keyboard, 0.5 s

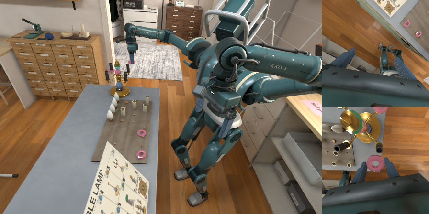R -172 529 1173, 0 100 -1, -26 1 97, 49. L 170 362 406, 0 100 0, -40 0 92, 110. Base. Camera 763, 3 62 79, 100 -5 0

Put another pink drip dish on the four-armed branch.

R> a3 r1 w10 q2 x10
